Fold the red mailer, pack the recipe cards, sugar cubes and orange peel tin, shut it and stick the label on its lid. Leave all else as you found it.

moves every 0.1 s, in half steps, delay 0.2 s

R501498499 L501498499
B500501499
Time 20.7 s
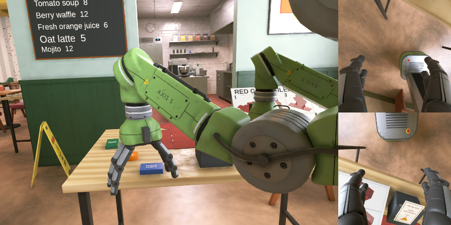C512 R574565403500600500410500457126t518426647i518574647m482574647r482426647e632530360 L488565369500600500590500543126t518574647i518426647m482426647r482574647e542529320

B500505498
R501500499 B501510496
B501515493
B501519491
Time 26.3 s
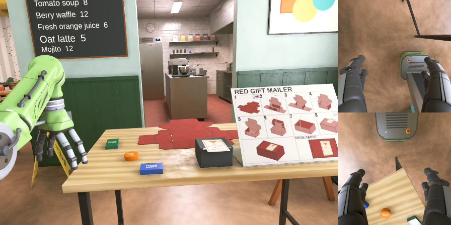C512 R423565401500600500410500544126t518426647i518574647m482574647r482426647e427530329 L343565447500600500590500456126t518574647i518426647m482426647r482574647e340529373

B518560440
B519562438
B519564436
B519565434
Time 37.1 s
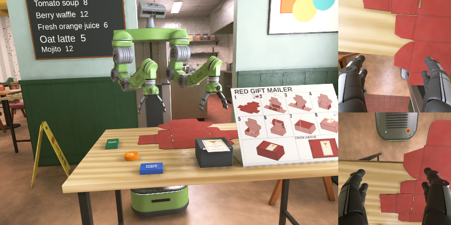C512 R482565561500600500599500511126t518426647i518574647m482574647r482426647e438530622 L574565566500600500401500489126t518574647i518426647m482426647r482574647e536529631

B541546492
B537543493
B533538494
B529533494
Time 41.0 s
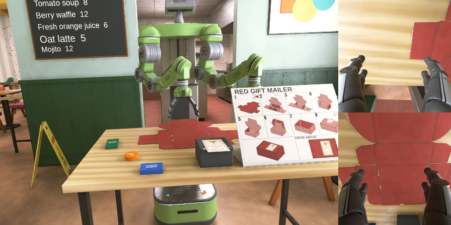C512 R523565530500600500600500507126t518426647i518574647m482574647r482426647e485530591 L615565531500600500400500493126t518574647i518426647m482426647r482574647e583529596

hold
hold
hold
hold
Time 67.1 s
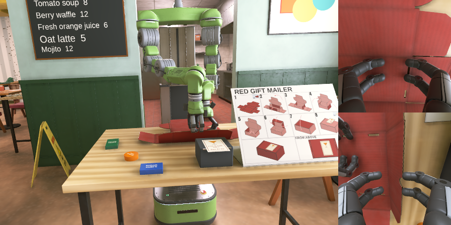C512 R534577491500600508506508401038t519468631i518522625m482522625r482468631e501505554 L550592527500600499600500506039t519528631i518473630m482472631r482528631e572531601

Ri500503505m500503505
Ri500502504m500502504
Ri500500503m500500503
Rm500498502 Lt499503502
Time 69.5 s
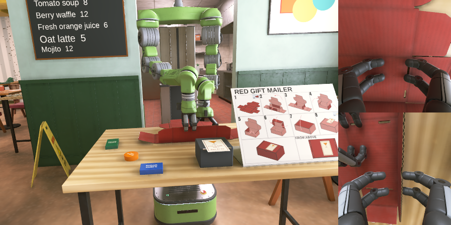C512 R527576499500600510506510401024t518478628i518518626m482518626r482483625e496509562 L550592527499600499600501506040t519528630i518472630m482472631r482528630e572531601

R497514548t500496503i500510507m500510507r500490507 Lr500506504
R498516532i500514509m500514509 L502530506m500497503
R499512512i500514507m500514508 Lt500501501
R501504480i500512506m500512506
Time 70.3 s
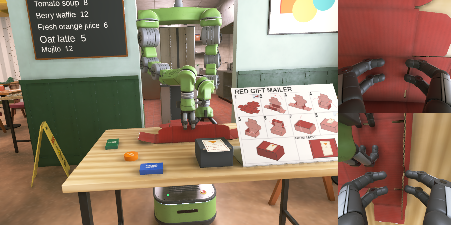C512 R527576504500599511506511401036t519477630i518529634m482528633r482478631e494510568 L550592527499600499600501506040t518528630i518472630m482472631r482528630e572531601

R469456448i500494497m500496499
R468452472
R483476489
Lt500499501m500497503
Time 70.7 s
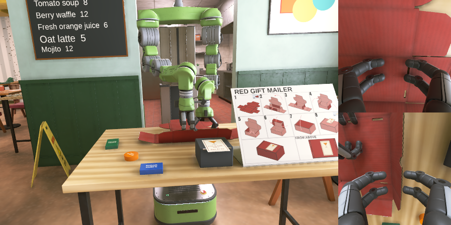C512 R523571491500599511506511401032t519477630i518525631m482524631r482477631e496504556 L550592527499600499600501506040t518528630i518472630m482472631r482528630e572531601

hold
hold
Lm500498502r500505504
Lt501499500
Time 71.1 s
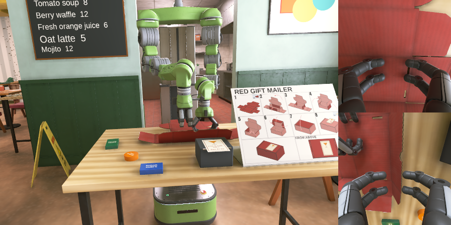C512 R522569491500599511506511401031t519477630i518523631m482523631r482477631e495503555 L550592527499600499600501506040t518528631i518472631m482472631r482528631e572531601

R500506496
R500506494
Li500488506
hold
hold
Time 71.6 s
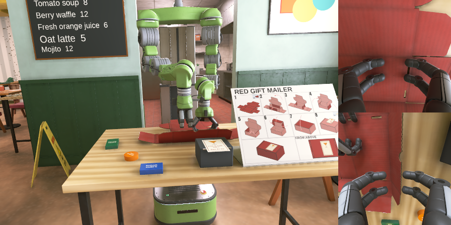C512 R522570490500599511506511401031t519477630i518523631m482523631r482477631e495503555 L550592527499600499600501506039t519527630i518472631m482472631r482528631e572531601

R458498469502500500500 L498504498
R414498440504500500500 L493484484
R398504431506500500500e466486440 L484482445t499500500m500500501e495492484
R402514436504500500500 L477490414i500501499m500502498r500498498
R413534448504500500500 L482498413i500509495r500496497
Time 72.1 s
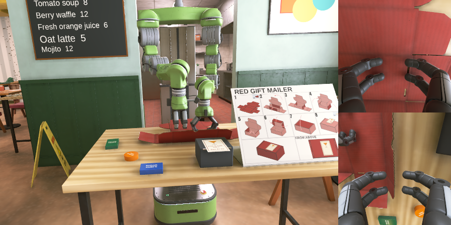C512 R513569483499599512506512401030t519477630i518523631m482523631r482477631e492501549 L550590525500600500600500506047t519527630i518464635m482470633r482532634e572530599

R430552461 L488506431t500501500i500510495r500496497
R459562485502500502500 L496522466i500507496r500497498
R488558507t500497500i500503500m500503500r500497500 L503532492
R500532528494500502500 L504524504i500502500
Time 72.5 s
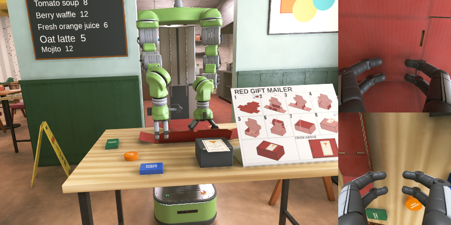C512 R494577471500599517506517402030t519477630i518523631m482523631r482477631e485498536 L546590507500600501600500507042t518527630i518469632m482472631r482529632e567527581

R501504542488500499500i500502500r500497500 Lt500500501
R501492548486500499500e492564588 Lt500499501i500502501m500502501r500498501
R501492548486500499500t500497501i500503500m500503500r500497500e494562586 Lt500497500i500505500m500505499r500495499
R505494550484500499500t500496501e494550588 Lt500496499i500507498m500507498r500493498e502514504
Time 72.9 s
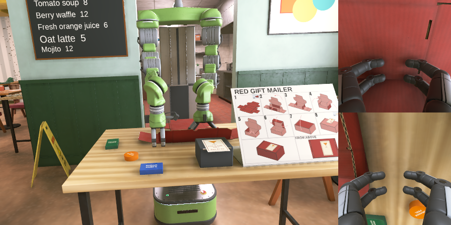C512 R492584474499599515506515401035t518475630i518526631m482525631r482475631e484505542 L545592505500600499600500507040t518528629i518472629m482473629r482527629e566527580

R509494551484500501500t500496501 Li500506499m500506499r500494499
R517494549490500501500t500494500i500504500m500504500r500496500 Lt500497501i500503501m500502501r500498501
R523498546i500502500m500503500r500497500 Lt500499502i500500502m500498502r500501502
R529502540t500493501i500504501m500504501r500496501 Lt500501502i500498502m500497502r500503502
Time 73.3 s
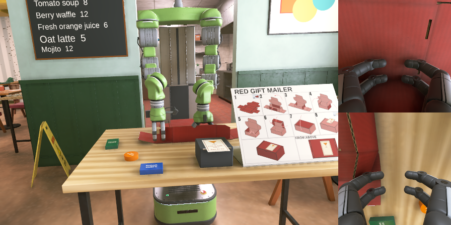C512 R492582486500600502506502400041t518472631i518528631m482528631r482472631e482516561 L546592505500600500600500506032t518525628i518477627m482478627r482522628e566528580

R538502533r500497501 L501518508t500501502
R540500525 Lt500502502i500497502m500496502r500504502
R541500519
R539502511t500500501 Lm500495502r500505502
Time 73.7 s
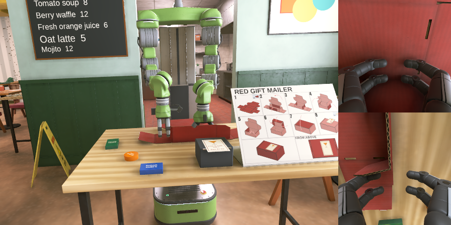C512 R499581494500600500506500400051t518465632i518532631m482532632r482468632e484518570 L546592505500600499600500506031t518525628i518477628m482479628r482522628e566528579

R536500502t500505499i500497499m500498499r500503499 Li500496503
R530500498t500506499i500495499m500496499r500504499
R524500496t500509497i500490497m500490497r500510497
R520500495t500513496i500482494m500483494r500517494 Lt500502503
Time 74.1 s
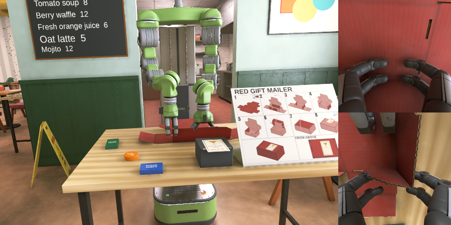C512 R507581497500600500506500400051t518465632i518532632m482532632r482468632e486518571 L546592505500600499600500506031t518525628i518478628m482478628r482522628e566528579

R516498495t500515494i500478490m500479491r500521491
R512498497t500508497i500486494m500489495r500511495 Lm500496503
R510496501t500507499i500492498m500494499r500506499
R504488506t500504501i500499503m500499502r500501503
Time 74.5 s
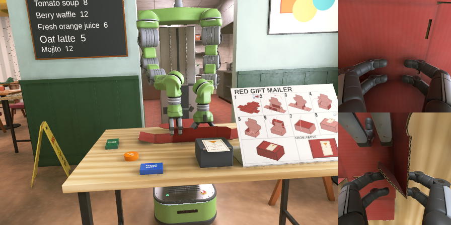C512 R511581496500600500505500400024t518478628i518519627m482517626r482484626e488517569 L546592505500600499600500506031t518525628i518478628m482477628r482523628e566528580

R495480510r500500503
R487466509t500503500i500499502m500498501
R482456507t500501501i500500502m500499501r500498503
R480452503
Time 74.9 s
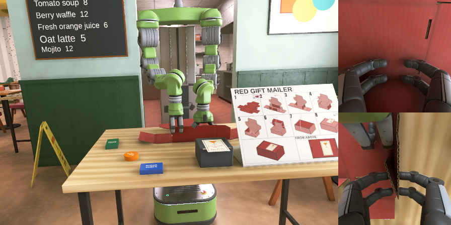C512 R512579496500600500506500400014t518484628i518514628m482513627r482489626e488517570 L546592505500600499600500506031t518525628i518477628m482477628r482524628e566528580

R482458499500500500500t500501501i500497499m500501502
R490476499t500496501i500504500m500506502r500494502
Rt500492501i500509500m500510502r500490501
Rt500492501i500509501r500491501
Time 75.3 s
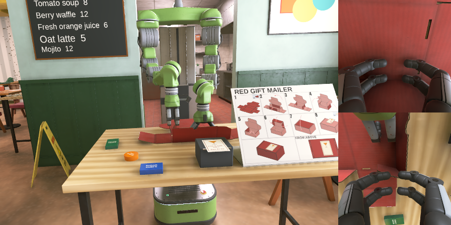C512 R508570497500600500506500400013t518485629i518514630m482513628r482487629e486514571 L546592505500600499600500506031t518525628i518477628m482477628r482524628e566528579

Rm500506501
hold
L500500500500500500500
Rr500499500
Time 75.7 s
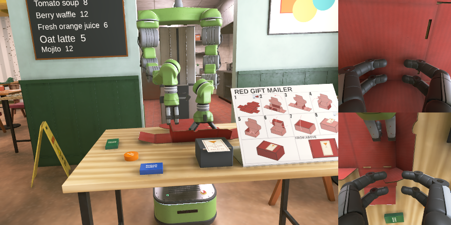C512 R508569497500600500506500400029t518477631i518522630m482522630r482478630e486513571 L546592505500600499600500506031t518525628i518477628m482477628r482524628e566528579

hold
Li500498501r500501501
hold
L502510506
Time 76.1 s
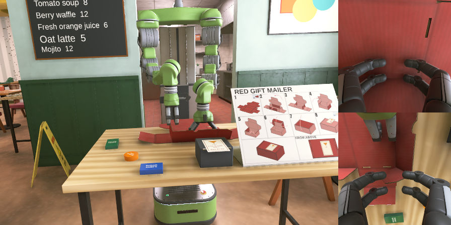C512 R508569497500600500506500400030t518477631i518523631m482523631r482477630e486513571 L545592504500600499600500506034t518526630i518475630m482475630r482526630e566528579

L503522512
R500500502 L503528514502500500500
R500500502 L503528514
hold
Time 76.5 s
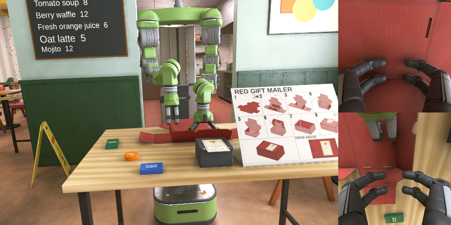C512 R508569497500600500506500400030t518477631i518523631m482523631r482477630e486513571 L545592504500600498600500507035t518526629i518475629m482475630r482526630e566528580

hold
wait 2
R500498502
hold
R502498502
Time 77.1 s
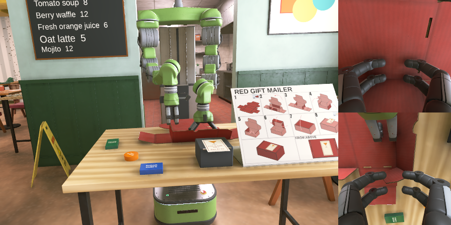C512 R507569497500600500506500400030t518477631i518523631m482523631r482477630e486513571 L546592504500600499600500507035t518526629i518475629m482475629r482526629e566528579

hold
hold
R511496517509482487500t500503500i500498500m500498500r500502500
R524490536518462471500t500505500i500495500m500495500r500505500
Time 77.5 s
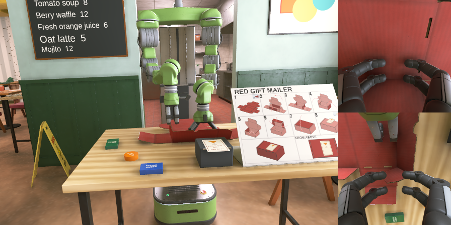C512 R508568498500600500506500400030t518477631i518523631m482523631r482477630e486513571 L546592504500600499600500507035t518526629i518475629m482475629r482526629e566528579

R527492542520454465500t500505500
R529496540518454463500i500495500m500495500r500505500 L505522514
R530510536515456461500t500502500i500496500m500496500r500504500 L519500521t500502502i500497502m500497502r500502502
R530524532513458459500t500502500 L534476532t500504502i500495502m500495502r500504502
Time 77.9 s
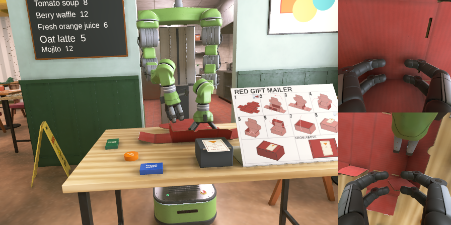C512 R513567505518597514533507406021t518482631i518519631m482519631r482481630e485512571 L546592505500600499600500507035t518526629i518475629m482475629r482526629e566528579

R532540528508466466500t500498500i500499500m500499500r500501500 L540464557502500504500t500505501i500495501m500495501r500505501
R533552524504478476500t500502498i500494497m500494497r500505497 L541466585501500508500t500504500m500496500r500504500
R531560522503488486500t500502500i500499500m500499500r500501500 L540474601503500510500
R527558516t500503499i500497499m500497499r500503499 L542476601503500510500
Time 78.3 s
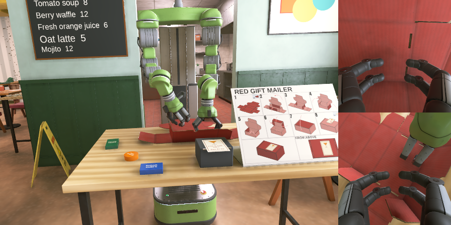C512 R520574512537588529559502419017t518482631i518516631m482515631r482484630e483513570 L552587513498600500600502507044t518530631i518470631m482470631r482530631e569528586

R521548509t500505498i500493497m500494497r500507497 L546480595505500508500i500499500
R516540507t500500501i500502501m500502501r500499501 L548488587505502508500
R508528505 L548506567504502506500
R502520504 L545524547504500506500
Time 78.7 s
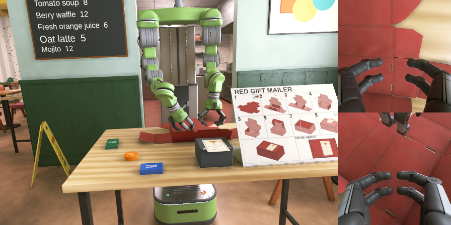C512 R526585515539586532562501422007t518487629i518510628m482510628r482490628e484518569 L561582534491600502599509507047t518532631i518469631m482468631r482531631e575529607

R500516502 L528538528504500504500
R500516500 L509542511502500502500
R498514502 L500536502502500502500
Rr500500502 L496526500
